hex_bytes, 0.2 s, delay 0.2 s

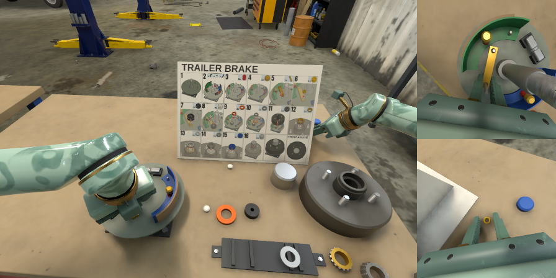R 379 460 549, -41 78 48, 75 -1 66, 29. L -172 413 218, -12 98 18, 81 -1 59, 16. Base. Head -12 42. Camera 1299, 0 67 74, 100 0 0

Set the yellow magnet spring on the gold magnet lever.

8068047FE800800800EB0800800800800800800E9B800800800800800
